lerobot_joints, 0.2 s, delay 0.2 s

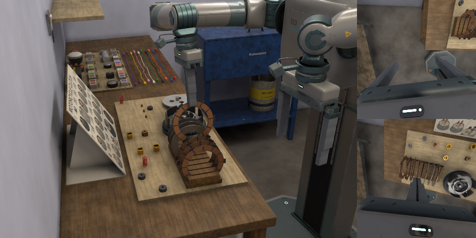R joints 90 21 -77 105 -85 93 91, 549 6 1048, -2 16 -99, -12 -98 -16, 3. L joints -26 121 28 124 112 -73 45, 455 392 1080, 0 0 -100, 0 -100 0, 128. Torso joints 713. Base. Camera 1021 976 1552, -36 -81 -46, -91 41 -2
{"right_j1.pos": 89.7, "right_j2.pos": 20.9, "right_j3.pos": -77.4, "right_j4.pos": 104.6, "right_j5.pos": -85.4, "right_j6.pos": 92.7, "right_j7.pos": 91.0, "right_grip.pos": 2, "left_j1.pos": -26.0, "left_j2.pos": 120.9, "left_j3.pos": 27.6, "left_j4.pos": 124.0, "left_j5.pos": 112.3, "left_j6.pos": -73.3, "left_j7.pos": 45.0, "left_grip.pos": 100, "t1.pos": 712.8, "forward.pos": 0.0, "left.pos": 0.0, "turn_left.pos": 0.0}

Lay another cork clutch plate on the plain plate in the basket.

{"right_j1.pos": 83.7, "right_j2.pos": 38.3, "right_j3.pos": -65.2, "right_j4.pos": 111.0, "right_j5.pos": -75.0, "right_j6.pos": 86.1, "right_j7.pos": 74.5, "right_grip.pos": 0, "left_j1.pos": -26.0, "left_j2.pos": 120.9, "left_j3.pos": 27.6, "left_j4.pos": 124.0, "left_j5.pos": 112.3, "left_j6.pos": -73.4, "left_j7.pos": 45.0, "left_grip.pos": 100, "t1.pos": 712.7, "forward.pos": 0.0, "left.pos": 0.1, "turn_left.pos": 0.0}
